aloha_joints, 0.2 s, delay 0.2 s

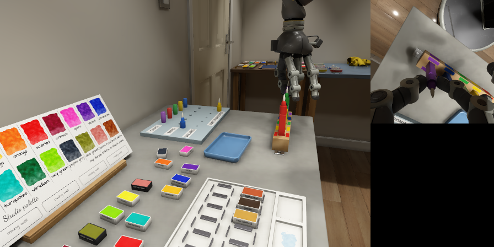R joints -71 54 -68 132 54 64 134, 426 84 120, -4 2 -100, -95 32 5, 12, tips 0 -20 175, 30 95 176, 0 16 177, -30 95 176. Torso joints 829. Base. Camera -135 738 302, 84 -42 -34, -46 -89 -4
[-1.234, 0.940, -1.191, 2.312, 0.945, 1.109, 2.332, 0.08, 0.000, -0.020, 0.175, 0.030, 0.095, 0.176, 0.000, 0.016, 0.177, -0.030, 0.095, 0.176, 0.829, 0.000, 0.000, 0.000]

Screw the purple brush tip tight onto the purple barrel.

[-1.204, 0.872, -1.134, 2.305, 0.897, 1.015, 2.038, 0.12, 0.000, -0.023, 0.175, 0.030, 0.095, 0.176, 0.000, 0.019, 0.178, -0.030, 0.096, 0.176, 0.829, 0.000, 0.000, 0.000]
